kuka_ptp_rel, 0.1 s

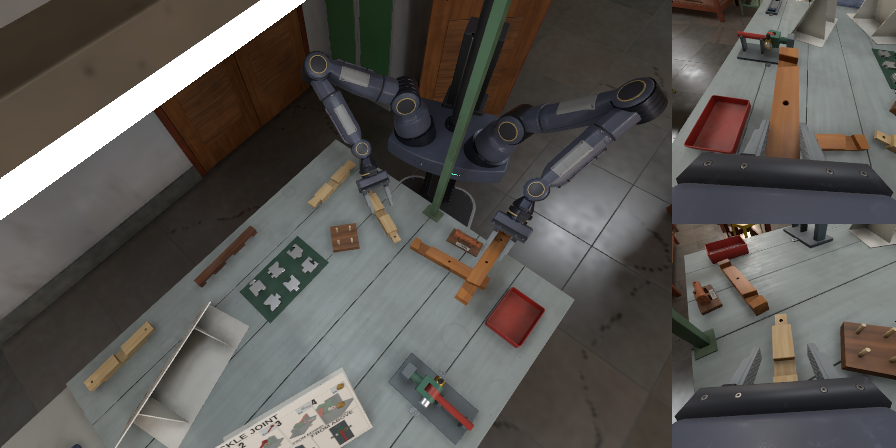R joints 64 48 51 134 13 -10 83, 420 -150 81, 53 57 -62, 73 -68 0, 66. L joints 60 26 55 126 40 -14 95, 505 246 180, 75 -20 -63, -26 -97 0, 40. Torso joints 573. Base. Camera 1058 55 1251, -39 -25 -89, -40 91 -8

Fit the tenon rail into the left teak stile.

R: PTP_REL {A1 -0.08, A2 0.12, A3 -0.04, A4 0.06, A5 0.00, A6 -0.19, A7 -0.02}
L: GRIP(0.0)
